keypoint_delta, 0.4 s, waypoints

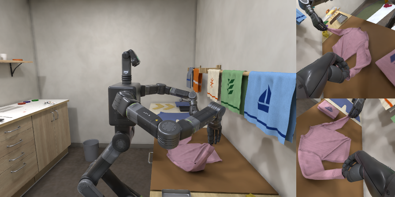R 347 425 944, -5 99 -14, 31 15 94, 0, tips 16 45 121, 20 59 124, 4 59 124, -13 57 121, -27 59 110. L 355 454 1399, 0 100 5, 9 -5 99, 0, tips 15 -44 122, 21 -56 124, 4 -55 124, -12 -52 121, -28 -54 109. Base. Camera 1390, 0 18 98, 100 1 0

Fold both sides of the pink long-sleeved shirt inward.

R509499533493499493500501500t501502499i500497499m500500500r500500500l500500500 L501490486500500503501500503t502494498i500506498m500500500r500500500l500500500 B500500500
